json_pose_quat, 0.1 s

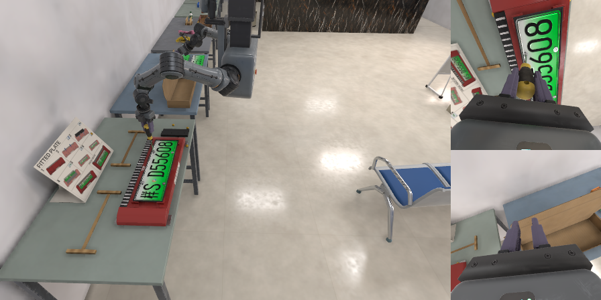R 515 -342 406, 84 -10 -53, -11 -99 0, 26. L 465 360 242, 0 0 -100, -97 22 0, 31. Base. Camera -137 1442 1100, 11 -75 -66, -99 -16 1
{"right": {"position": [0.515, -0.342, 0.406], "rotation": [0.027, 0.873, -0.050, 0.484], "gripper": 0.026}, "left": {"position": [0.465, 0.360, 0.242], "rotation": [0.000, -0.623, 0.782, 0.001], "gripper": 0.031}, "base": [0.000, 0.000, 0.000]}

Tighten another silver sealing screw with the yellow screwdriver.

{"right": {"position": [0.514, -0.342, 0.406], "rotation": [0.027, 0.873, -0.049, 0.485]}, "left": {"position": [0.465, 0.360, 0.240], "rotation": [0.000, -0.496, 0.868, 0.001], "gripper": 0.022}}
